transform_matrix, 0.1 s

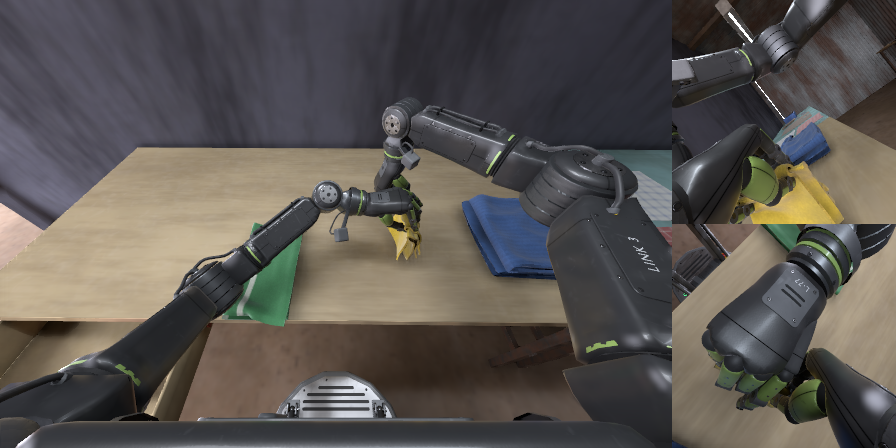R 550 -185 938, 0 -65 -76, 0 76 -65, 3, tips 20 37 124, 21 58 127, 3 52 124, -12 47 122, -28 49 109. L 457 -187 942, -1 -66 -76, 0 76 -66, 4, tips 13 -31 124, 21 -50 125, 3 -50 127, -13 -48 122, -28 -82 110. Base. Head 0 49. Camera 102 -1 1357, 66 0 -75, 0 -100 0
right matrix: -1.000 0.002 -0.001 0.550 0.003 0.760 -0.650 -0.185 0.000 -0.650 -0.760 0.938; gripper: 0.003; thumb: 0.020 0.037 0.124; index: 0.021 0.058 0.127; middle: 0.003 0.052 0.124; ring: -0.012 0.047 0.122; little: -0.028 0.049 0.109
left matrix: -1.000 0.004 -0.007 0.457 0.007 0.755 -0.656 -0.187 0.003 -0.656 -0.755 0.942; gripper: 0.004; thumb: 0.013 -0.031 0.124; index: 0.021 -0.050 0.125; middle: 0.003 -0.050 0.127; ring: -0.013 -0.048 0.122; little: -0.028 -0.082 0.110
base: 0.000 0.000 0.000
head: 0.000 0.850

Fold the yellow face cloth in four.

right matrix: -1.000 0.002 -0.002 0.550 0.003 0.732 -0.681 -0.179 0.000 -0.681 -0.732 0.931; gripper: 0.000; thumb: 0.020 0.070 0.108; index: 0.019 0.034 0.116; middle: 0.004 0.045 0.121
left matrix: -1.000 0.002 0.005 0.458 -0.002 0.726 -0.687 -0.183 -0.005 -0.687 -0.726 0.934; gripper: 0.000; thumb: 0.019 -0.066 0.108; index: 0.019 -0.029 0.115; middle: 0.005 -0.038 0.120; ring: -0.012 -0.047 0.122
